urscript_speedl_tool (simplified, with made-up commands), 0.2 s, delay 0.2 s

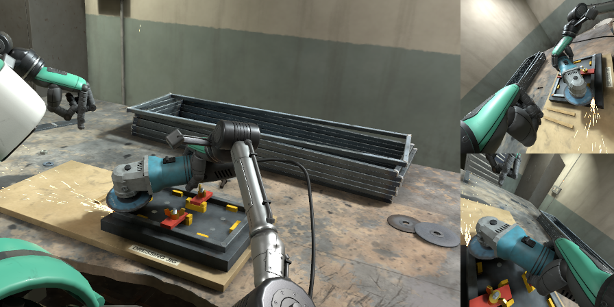R -57 384 844, -20 95 25, -31 -30 90, 21, tips 23 28 122, 20 71 124, 5 58 121, -12 64 120, -26 69 109. L -306 295 912, 23 97 7, -92 24 -31, 0, tips 21 -44 80, 18 -45 124, 6 -44 74, -10 -40 66, -23 -38 60. Base. Camera 500, 2 35 94, 100 -7 0

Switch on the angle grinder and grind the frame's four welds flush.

right: speedl(in_tool([0.002, -0.001, 0.002, 0.00, 0.02, 0.01]), a=5)
right: rq_move(239)
right: set_thumb([0.000, 0.000, 0.000])
right: set_index([0.000, 0.000, 0.000])
right: set_middle([0.000, 0.000, 0.000])
right: set_ring([0.000, 0.000, 0.000])
right: set_little([0.000, 0.000, 0.000])
left: speedl(in_tool([0.000, 0.000, 0.000, 0.00, 0.00, 0.00]), a=5)
left: rq_move(255)
left: set_thumb([0.000, 0.000, 0.000])
left: set_index([0.000, 0.000, 0.000])
left: set_middle([0.000, 0.000, 0.000])
left: set_ring([0.000, 0.000, 0.000])
left: set_little([0.000, 0.000, 0.000])
set_base([0.000, 0.000, 0.00])
